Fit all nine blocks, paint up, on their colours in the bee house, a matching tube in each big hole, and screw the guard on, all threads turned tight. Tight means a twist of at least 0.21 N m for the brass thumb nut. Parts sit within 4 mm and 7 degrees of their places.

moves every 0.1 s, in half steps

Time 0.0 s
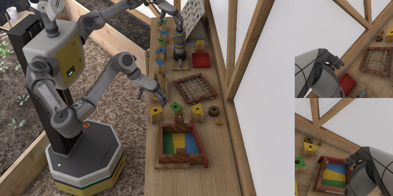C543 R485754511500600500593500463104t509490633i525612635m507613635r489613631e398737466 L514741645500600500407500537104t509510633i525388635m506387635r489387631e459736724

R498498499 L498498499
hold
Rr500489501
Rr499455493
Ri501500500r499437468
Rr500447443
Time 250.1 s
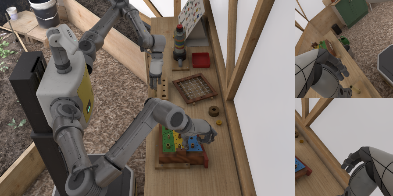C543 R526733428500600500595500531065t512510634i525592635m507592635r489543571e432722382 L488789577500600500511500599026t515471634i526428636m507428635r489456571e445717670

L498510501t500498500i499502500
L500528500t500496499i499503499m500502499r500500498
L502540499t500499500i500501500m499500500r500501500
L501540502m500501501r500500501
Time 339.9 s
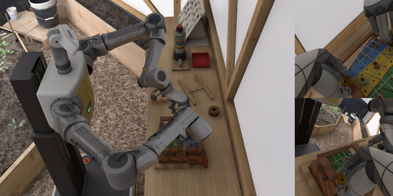C543 R515784466500600499459501591021t515531634i526569635m507568634r489543569e455722395 L517784513500600501403499525020t516467634i525430635m506432635r489457569e492716610

R494498500502614499500t501512497i499494498m500497499r500500497 L499498504498616501500t500487496i499508498m500506498r500500497
R494498500501608498500t501514496i499492498m500496499r500500497e430458466 L499498504498608501500t500487496i499509498r500500497e479466541
R492498500501596498500t501515496m500495498r500500497 L499498504498596501500t500487496r500499497e482444509
R492496502501582498500t501516495i499491497m500494498r500501497 L501496504498584501500t500487496r500499497
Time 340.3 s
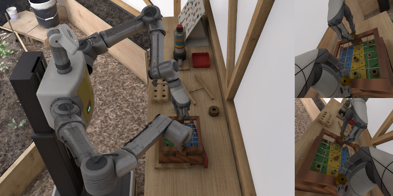C543 R515785465499600498544502590020t516533634i526570635m507569634r489543565e441714388 L517785513500600502458499591019t516465633i526430635m506431635r489456564e488710619

R493498504501576498500t501515496r500501497 L503496503498576501500t500488496m500507497r500499497e505500488
R491498507501578498500t501515495r500501497e488526487 L502496501498580501500t500488496e522580496
R492498509499588498500t500514496r500501498e504550491 L501496504499590502500t500487496r500499498e532624487
R495498505499598498500t500514496i498491498m499492497r500501498 L501496504501600502500t500487496m500506498
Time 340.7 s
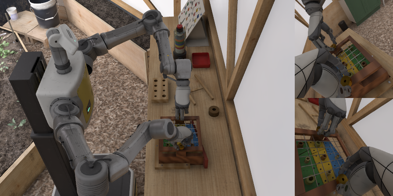C543 R514784466499600499586501552019t516534634i526569635m507570635r489545561e437718385 L517784513501600501515499599019t516465633i526430636m506432635r489455561e491720618

R495498505499608498500t500513496r500502499 L501496502501608502500t500488497r500498499
R495498505499616498500t500513496 L498496501501616502500t500489497i498510497
R498498507499618498500t500513496e598520559 L498498501501620502500t499489497m500507497e522528375
R498496507498608499500t500513496e596500568 L496496501501612502500t499489496e515498377
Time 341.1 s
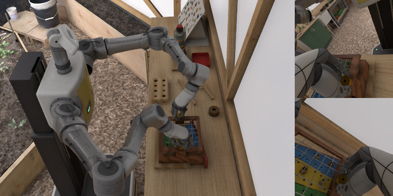C543 R514784466499600501599501485019t516534634i526569635m506570635r489547560e451724392 L518784513501600500575500566019t516465633i526429635m506431635r489453560e496731599

R497496505498566499500t500513496 L496496501502570501500t499489496
R497496505496526499500t500513496 Lt499488496
Rt499513496 Lt499488496
Rt499511497i499492498 Lt499490497i498507497m501505498
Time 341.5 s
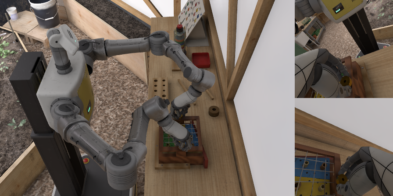C543 R514784466500600500585500447019t516534634i526569635m506570635r489547560e459724398 L518785512500600500595500530019t516466633i526430635m506432635r489453560e497730589

Rt499509498i499494498m500495498 L497496503t499493498i499505499m500504499
R498494501500498500500t500503499i500498499m500498499 L492494502500498500500t500498500i500502500m500501500
R498494501500494500500t500499500i500501500m500501500 L490492503500496500500t500501500i501500500m499500500
R498494501500490500500 L492494502500492500500i500499500m500499500
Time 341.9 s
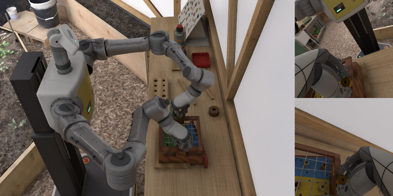C543 R514784466500600500586500449021t516532634i526569635m506570635r489547560e458723397 L517784512500600500595500531021t515469634i526431635m506431635r489453560e497730590

R498494501500478500500i500501500m500501500 L494496502499478498500t500499499i500498500m500498500
R496498501500442500500t500500499i500501500m500501500e450494462 L497498503499440498500t500499499i500498500e496492559
R496498501500404500500t500498500i500503500m500503500 L497498503499404498500t500500499i500497500m500497500
R496498499500384500500t500497500 L497496505498386501500e481474607
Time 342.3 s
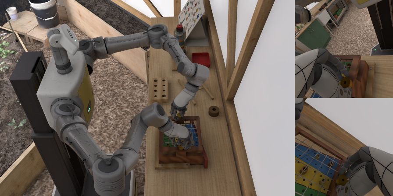C543 R514784466499600499600501496026t515531634i526572635m506573635r489547560e449722391 L517784513501600502569498573026t515470633i526427635m506429635r489453560e496728601

R496496499502382499500m500501500 L497496503496384501500
R498496499504394499500i500502500r500498504 L497496503496396499500e473444574
R499496498504406499500t500499500r500498506 L497498503498406499500t500501501m500499500r500502505e471420546
R501498498502414499500 L499498502498414499500t500502501m501499500e473408520
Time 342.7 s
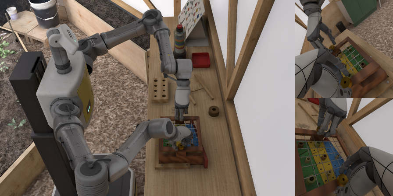C543 R514784466500600499576501564029t515528634i526574635m506573635r489545565e437718385 L517784513500600502502498600028t515471633i526426635m506427635r489455563e490715616

R502496499502418499500t500499500m501501500r500499505 L496498501498420499500r500501506e479434512
R502496501502422499500r500499504 L492498502498424499500t500501500m501499500r500501505e493498519
R501496504500418500500e542524517 L492500502498420499500t500501500r500501505e506542519
R499498504499408502500r500500502 L496500501498408499500i499500500e514550498
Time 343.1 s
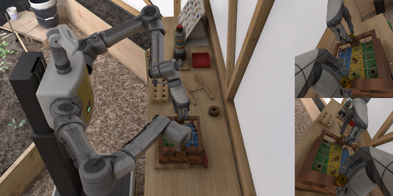C543 R515784465501600499528501596030t515528634i526574635m507574635r489544570e441716387 L516784513499600501448498585030t515472634i526426635m507426635r489456570e488711620

R499498502501396502500i499500500 L498498499498396499500
R499496502501386502500r500500501 L497498497499388496500
R497498503499382502500 L498498499499384498500r500500501e524502410
R497498505499380502500 L499498498501382498500
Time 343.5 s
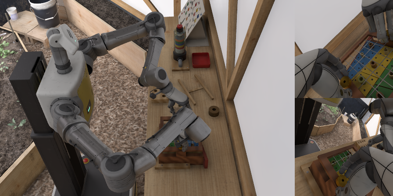C543 R515784466501600500450500587030t515528634i525574635m507574635r489544571e456724396 L516784512499600499402499521030t515472634i525426635m507426635r489456571e492715610

R497498505499392502500r500500501e584514576 L500496500501392498500e516488389
R499498502497432503500 L496496501503434497500
L497496503
L495498504502496499500
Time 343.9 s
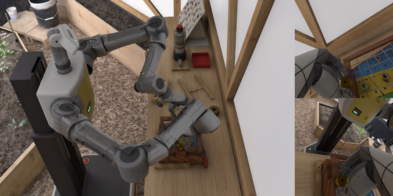C543 R515784466500600500420500560030t515528634i525574635m507574635r489544572e467726405 L516784512500600500402500482030t515472634i525426635m507426635r489456571e494713595

hold
hold
hold
Rt500499500 L501500502t500501500
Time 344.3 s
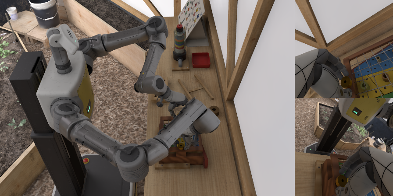C543 R515784466500600500420500560030t515528634i525574635m507574635r489544572e467726405 L516784512500600500402500481030t515472634i525426635m507426635r489456571e494713595

R499500502499502498500t500503500i500496500m500497500 L501500504500502500500t500497500i500503500m500503500
R501502502499504498500i500495500m500496500 L501502504500504500500i500504500m500504500
R501502502500504500500t501504500i500495500m500496500 L499502504500506500500t501496500i500505500m500504500
R499500502500504500500t500503500i500495500m500496500 L499500502500506500500t500497500i500505500m500504500
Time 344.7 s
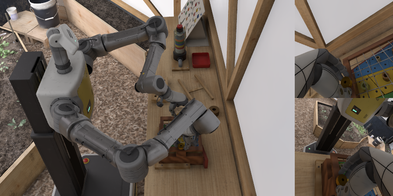C543 R515784466500600500421500562023t515531634i525570636m507571635r489544572e467726405 L517784513500600500401500484023t515469634i525430635m507430635r489456571e494714596

R499498502500504500500t500503500i500500499m500501500 L499498502500504500500t500501500i500501500m500501500
R498498501500512500500t500498500i500498499m499500500 L499498502500512500500t500496499i500502499m500501499r500500499
R500498500500550500500t500505499i499495499m500497499r500500499e471494473 L497500503500550500500t501490497i499504498m500504498r500500497
R498498499499592498500t501511497i499491498m500493498r500500497 L497500503500592500500t501485496i499506498m499506498
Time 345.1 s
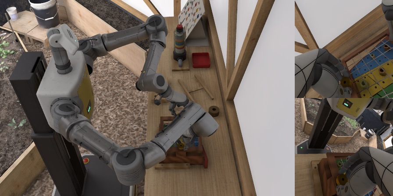C543 R515785466500600499438500579021t516533634i526570636m507570635r489544571e464726402 L517785512500600501400500508021t516468633i525432635m507431634r489456569e494714600

R498496499499614498500t501516495i499489497m500492497e419474436 L497498505500616500500t501485496r500500497e480512606
R496498499499618498500t501514496r500500497 L500498506498620501500t501486496i499506498m500506498r500500497
R496498499501612498500t501514496m500492497r500500497 L502498506498614501500t501487496i499507498r500500497e476490569
R495498497501606498500t501514496i498490497r500500497 L502498506498606501500t501486496i499508498m500508497r500500497e479460535
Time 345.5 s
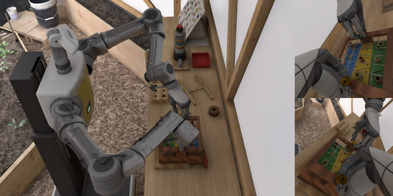C543 R515785465500600498515502599019t516534633i527569635m507569635r489544567e447719390 L517785513500600502439499579020t516467633i525431635m507431635r489456566e489714618

R495498497501594498500t501514496r500500497 L502498506498594501500t500486496r500499497
R496496499503582497500t501513496r500501497 L504498505498582501500t500487496r500499497
R496498499501574498500t501513496i497489497r500501497 L505498503498574501500t500487496r500499497e507514490
R494498502501576498500t501513496r500501497 L504498501500576500500t500487496e524588495
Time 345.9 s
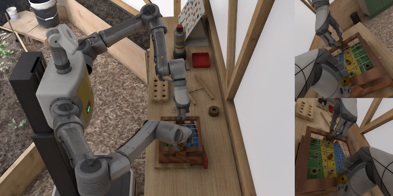C543 R514785465499600499567501574019t516535633i526570636m507569635r489545563e438715386 L517784513501600501493499600020t516467633i526431635m507430635r489455562e488708618

R495498505499586498500t501513496m499492497r500501497e495548489 L501498504501586502500t500487496i499509497r500499498e533620484
R495498504499596498500t501513496 L501498504501598502500t500487496
R495498504501606498500t501514496r500501499 L501498502501608502500t500487496r499499499
R495498504499614498500t501513496 L500496500501616502500t500487496e525544393
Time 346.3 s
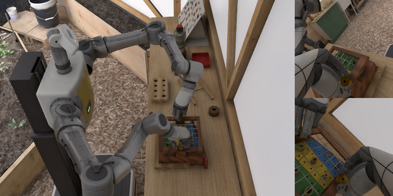C543 R514785465499600500599500513019t516534633i526570636m506569635r489546561e440724385 L518785513501600500560499580019t516466633i526431635m507430635r489454560e494728610

R497498505499620498500t501513496 L498498501501620502500t500487497i498509498
R499496504498616499500t501513496e602514565 L498496499502616501500t500487497e515506371
R499496504498576499500t501514496i499489497 L496496499502578501500t500487496
R497496503496532499500t501514496m500494498 L496496501502534501500t500487496
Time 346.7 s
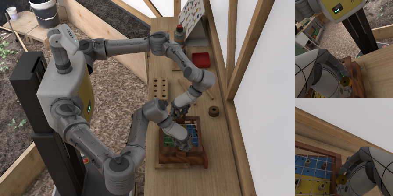C543 R514785466500600501587500450019t516533634i526569636m506568635r489546561e456727395 L518784512500600500596500527020t516467634i525431635m507431635r488454560e497730589

Rt501515495i499491497 Lt500486496
Rt501512496m500495498 L496498501t500489497i499507498m500506498
Rt500510497i498492498m500496498 Lt499491498i499505499m500505499
R499496502500500500500t500509497i498493498 Lt499491498
Rt500505499i499496499m500498499 L496496501t500495499i500503499m500503499
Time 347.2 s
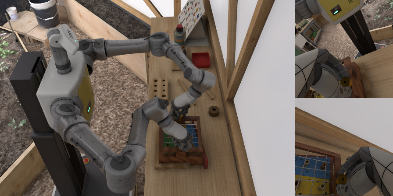C543 R514785466500600500586500449020t516533633i526569636m507568635r489546561e458727396 L518784512500600500597500526020t516468634i525432635m507431635r488454560e497730587

R499494502500498500500t500501500i500499500m500499500 L494496502500498500500t500499500i500501500m500500499
R499494502500494500500t500501500i501500500m500501500 L494496502500494500500t500500499i500499500
R499494502500490500500t500500499i500501500 L496496501500490500500m500499500
R498496501500468500500i500501500m500501500 L497496503499468498500t500499499i500498499m500498500e498492530
